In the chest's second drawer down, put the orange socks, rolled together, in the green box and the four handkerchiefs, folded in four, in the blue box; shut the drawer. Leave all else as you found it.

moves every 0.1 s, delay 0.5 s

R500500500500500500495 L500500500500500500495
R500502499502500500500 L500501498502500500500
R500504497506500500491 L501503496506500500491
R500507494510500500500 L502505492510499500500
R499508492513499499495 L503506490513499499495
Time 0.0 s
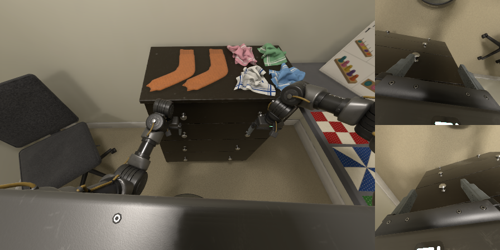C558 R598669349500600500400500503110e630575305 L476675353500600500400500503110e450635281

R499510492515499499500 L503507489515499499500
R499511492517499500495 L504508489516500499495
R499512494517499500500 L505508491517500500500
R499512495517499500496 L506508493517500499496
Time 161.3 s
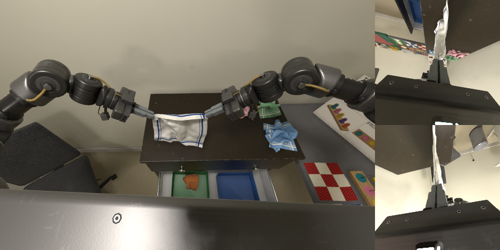C558 R519613339422563497503500400002e627565310 L468613338578563501498501600003e367581298

R500521524501500496500e483500512 L499521524500500504500
R500520524501500496500e482500512 L499521524500500505500
R499520524500500496500 L500520524500500504500
R499520524500500496500 L500520524501500504500
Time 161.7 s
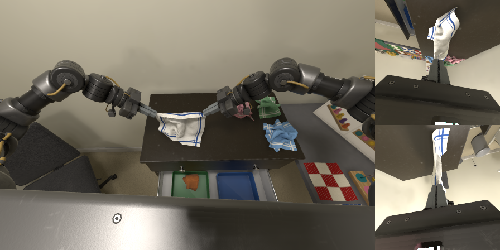C558 R519622348426568498503500400002e621567315 L468622347574568501498501600003e373583304

R500519523500500496500 L499520523501499504500
R500519523501501496500 L499519523500499504500
R499519523501501496500 L500519523500500504500
R499520524500500496500 L500520523500500504500
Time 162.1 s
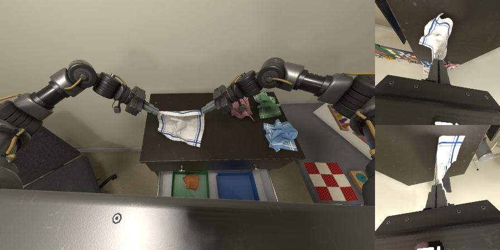C558 R518631358430571498503500400002e614567320 L468631356570572501498501600003e379584309

R500521524500500496500 L500520525501500504500
R500520525500500497500 L500521525500500503500
R499521525501500497500 L500521525500500503500
R499520525501500496500 L500520524500499504500
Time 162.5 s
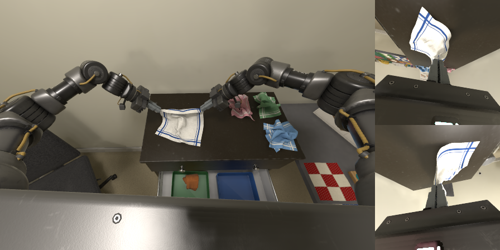C558 R518639369434575499503500400002e605569324 L467640367566575501498501600003e386584315

R499520524500500496500 L500519524501499504500
R500518523500501497500 L500518523501500503500
R500517520500501497500 L499517520500500503500
R500516518 L499515519500500503500
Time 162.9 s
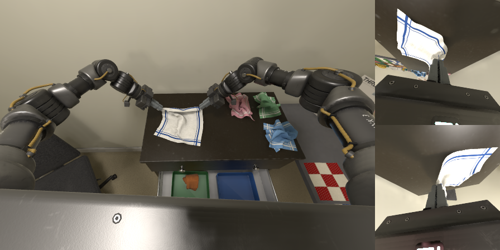C558 R518647377437578498503500400002e593570328 L467647375563578501498501600003e396584321

R500513516500500497500 L500513516
R500510513501500498500 L500510513500500502500
R499504509 L500505507
hold
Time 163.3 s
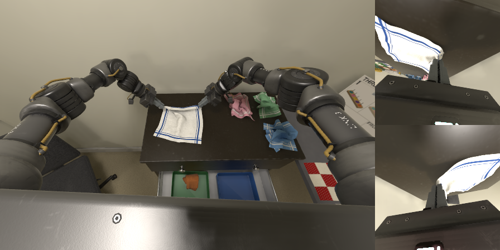C558 R518654386440580498503500400002e577572330 L467654384560580501498501600003e408582327

L500500500501499501500
hold
hold
hold
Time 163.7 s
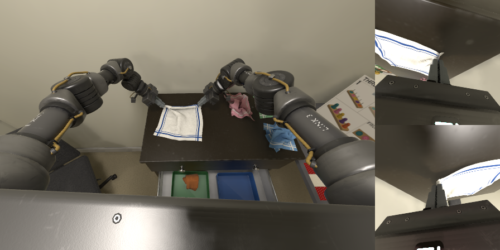C558 R517658391442582499503500400002e562576330 L467658390558582500498501600003e421579332

hold
hold
hold
L500500500500500500528
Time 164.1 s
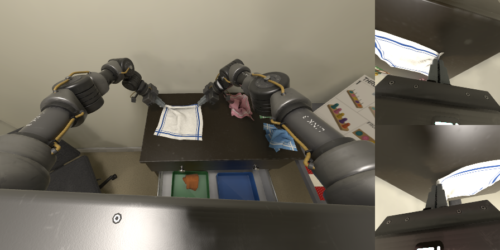C558 R517658392442582499503500400002e561576330 L467659390557582502497500600003e420579331

hold
hold
hold
hold
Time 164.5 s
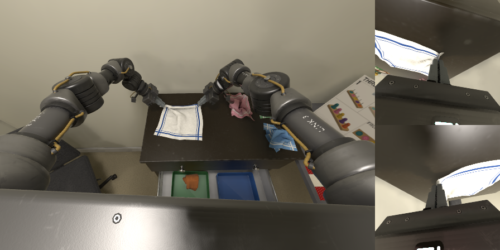C558 R517658392442582499503500400002e561576330 L467659390557582502497500600003e420579331

hold
hold
hold
hold
